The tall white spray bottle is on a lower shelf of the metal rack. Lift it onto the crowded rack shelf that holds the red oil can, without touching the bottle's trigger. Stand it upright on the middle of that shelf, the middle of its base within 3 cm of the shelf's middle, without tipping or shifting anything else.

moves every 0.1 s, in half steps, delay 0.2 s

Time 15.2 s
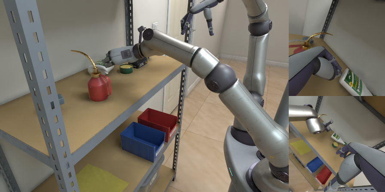C529 R559547487500600500403500525106t516488636i528615637m505616638r482616634 L461575477450546573582499557001t517455637i523442638m505434637r487434634

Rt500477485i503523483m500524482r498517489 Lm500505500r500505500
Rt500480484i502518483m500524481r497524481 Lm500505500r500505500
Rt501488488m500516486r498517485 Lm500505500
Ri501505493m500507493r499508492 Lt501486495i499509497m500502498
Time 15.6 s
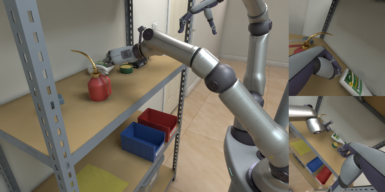C529 R559547487500600500403500525106t516472628i530633627m506629629r481625629 L461575477450546573582499557000t517455637i523442639m505439638r487440634

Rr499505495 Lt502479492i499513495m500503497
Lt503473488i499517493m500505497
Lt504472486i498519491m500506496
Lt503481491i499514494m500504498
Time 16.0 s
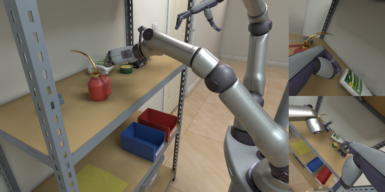C529 R559547487500600500403500525106t516459616i532644614m506646615r480643614 L461575477450546573582499557000t516452637i523442639m506443637r488443634

R496500501t500502501i500497503m500497503r500497503 L503498497t502488494i499510496m500501499r500499500
R482504502498500501500t500507506i499492508m500491508r501491508 L523492480499496496500t500505500i501494501m500488503r499486504
R465508503497502503500t500511510i499489511m500488511r501488511 L546486460496492495500t500538504i503471504m500468505r497464505
R451510506495502504500t500511509i499489510m500488510r501488510 L563482443496488493500t498557501i505446499m500447501r496452501
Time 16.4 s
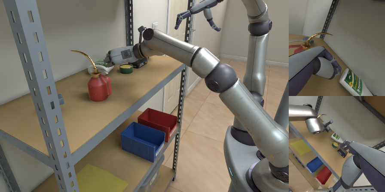C529 R558547488500600499403500525106t516461616i532643616m506644617r479644613 L462575477450547573582499557000t515451636i523442639m505442637r488442634

R444512508493502504500t501505505i500499500m500499500r500496504 L573484434495486491500t501551499
R435516509494502506500t501509505i500494502m500498500r500497503 L577482426496484493500t501530495i503473494
R425518510494502508500t500497499i500496503m500497503 L575484421494484496500t502512497m500491498r499489497
R415520511490502509500t500499499i500498503m500497504r500498501 L570488418494484496500r499492498
